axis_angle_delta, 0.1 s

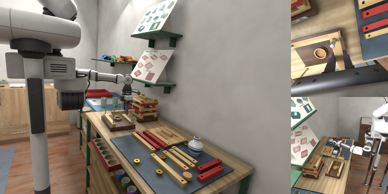R 629 220 136, 0 0 -100, -8 -100 0, 23. Base. Camera 116 -753 490, 55 80 -21, 83 -55 9

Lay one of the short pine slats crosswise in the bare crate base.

position: 0.0 0.0 -4.1; rotation: 0.33 -0.89 -0.30 0.1; gripper: 1.4
base: 0.0 0.0 0.0
